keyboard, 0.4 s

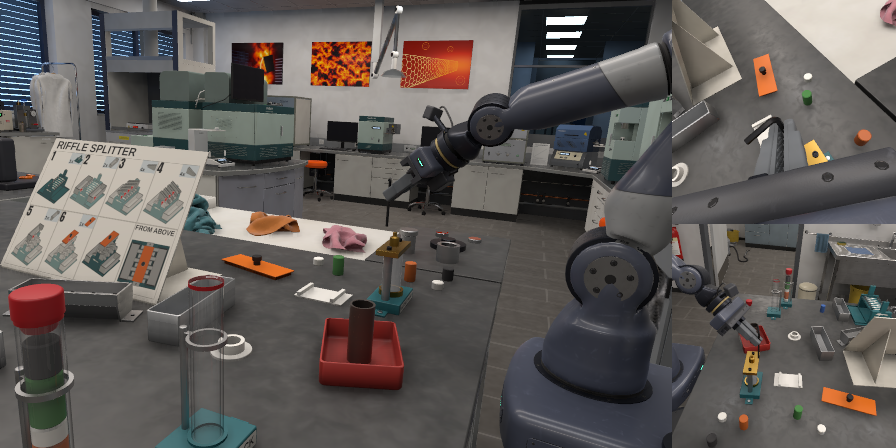R 112 130 865, -60 63 48, 62 0 78, 4. Base. Camera 341, 1 22 98, 100 -5 0

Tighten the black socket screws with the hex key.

> a6 r1 s9 q13 x4
